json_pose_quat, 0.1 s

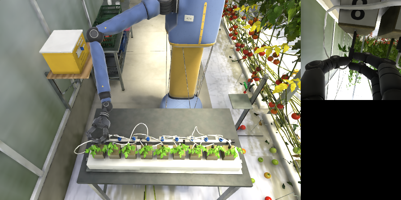R 999 -640 1006, 99 -10 -14, 9 99 -9, 1, tips 0 -15 158, 15 14 160, -15 4 160. Base. Camera 1513 -217 2056, -64 -8 -77, -7 100 -4
{"arm": {"position": [0.999, -0.640, 1.006], "rotation": [0.653, 0.004, 0.754, -0.065], "gripper": 0.001, "thumb": [0.000, -0.015, 0.158], "index": [0.015, 0.014, 0.160], "middle": [-0.015, 0.004, 0.160]}, "base": [0.000, 0.000, 0.000]}

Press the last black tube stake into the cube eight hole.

{"arm": {"position": [0.999, -0.642, 1.014], "rotation": [0.626, 0.002, 0.777, -0.064], "gripper": 0.000, "thumb": [0.000, -0.009, 0.155], "index": [0.015, 0.008, 0.158], "middle": [-0.015, 0.000, 0.158]}}
